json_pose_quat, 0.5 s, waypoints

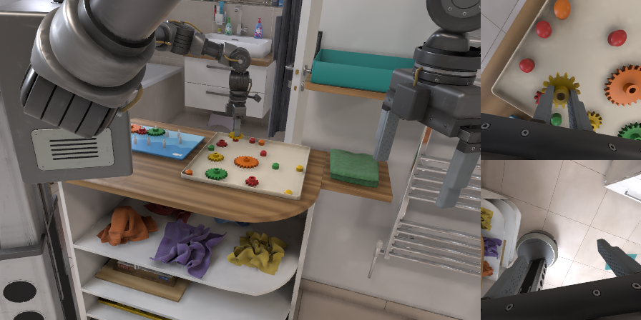R 476 -436 414, 0 0 -100, 0 -100 0, 110. L 532 517 77, 0 0 -100, -9 -100 0, 22. Base. Camera 140 -755 619, 28 85 -45, 96 -28 6
{"right": {"position": [0.476, -0.436, 0.414], "rotation": [0.000, -1.000, 0.000, 0.000], "gripper": 0.110}, "left": {"position": [0.532, 0.517, 0.077], "rotation": [0.000, -0.999, 0.044, -0.002], "gripper": 0.022}, "base": [0.000, 0.000, 0.000]}

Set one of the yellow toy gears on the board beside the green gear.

{"left": {"position": [0.358, 0.598, 0.092], "rotation": [-0.002, -0.999, 0.044, -0.001], "gripper": 0.012}}
